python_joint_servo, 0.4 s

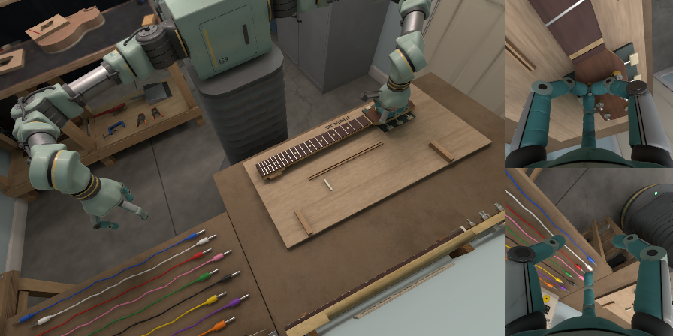R joints 92 77 -85 101 -129 119 52, 420 -483 165, 0 0 -100, -36 93 0, 80, tips 0 -48 147, 42 24 147, -42 24 147. L joints 92 65 -106 108 -126 98 -162, 432 392 51, -4 10 -99, -100 -6 4, 7, tips 0 12 133, 10 -6 132, -10 -6 133. Torso joints 396. Base. Camera 825 -177 739, -53 9 -84, 41 90 -16
right.servo_j([1.608, 1.345, -1.478, 1.755, -2.250, 2.085, 0.907])
right.gripper.move(0.080)
right.move_thumb(0.000, -0.048, 0.147)
right.move_index(0.042, 0.024, 0.147)
right.move_middle(-0.042, 0.024, 0.147)
left.servo_j([1.599, 1.126, -1.851, 1.885, -2.205, 1.706, -2.829])
left.gripper.move(0.007)
left.move_thumb(0.000, 0.012, 0.133)
left.move_index(0.010, -0.006, 0.132)
left.move_middle(-0.010, -0.006, 0.133)
torso.move(0.396)
base.move(0.000, 0.000, 0.000)

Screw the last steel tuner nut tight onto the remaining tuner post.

left.servo_j([1.589, 1.130, -1.825, 1.894, -2.220, 1.734, -2.638])
left.gripper.move(0.005)
left.move_thumb(0.000, 0.013, 0.133)
left.move_index(0.011, -0.006, 0.132)
left.move_middle(-0.011, -0.006, 0.133)
